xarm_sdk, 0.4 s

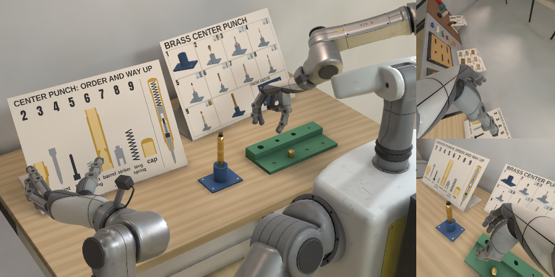R 568 -157 138, -6 31 -95, 98 19 0, 50, tips 13 17 134, 25 87 135, 7 79 135, -11 44 71. L 398 493 362, 91 -40 7, -41 -90 13, 104, tips 9 10 133, 25 -112 135, 6 -113 135, -11 -113 131. Base. Camera -580 886 1072, 68 -50 -54, -60 -80 -1
right.set_servo_cartesian([567.9, -156.7, 137.8, 179.8, -18.3, 100.8])
right.set_gripper_position(408)
right.move_thumb(13.0, 16.9, 134.2)
right.move_index(25.3, 87.0, 135.3)
right.move_middle(6.6, 78.6, 135.5)
right.move_ring(-10.6, 43.5, 71.2)
left.set_servo_cartesian([398.4, 492.5, 361.9, 59.3, -81.6, 96.7])
left.set_gripper_position(850)
left.move_thumb(8.8, 9.9, 133.1)
left.move_index(24.9, -112.5, 134.8)
left.move_middle(6.5, -112.5, 135.3)
left.move_ring(-11.4, -113.3, 131.3)
base.move(0.0, 0.0, 0.0)

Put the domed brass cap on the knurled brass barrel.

right.set_servo_cartesian([553.2, -214.5, 89.2, 180.1, -3.7, 105.4])
right.set_gripper_position(254)
right.move_thumb(14.0, 24.5, 134.1)
right.move_index(25.3, 79.1, 135.4)
right.move_middle(6.6, 70.3, 135.5)
right.move_ring(-10.6, 43.6, 70.8)
left.set_servo_cartesian([398.2, 492.5, 362.1, 58.8, -81.6, 97.2])
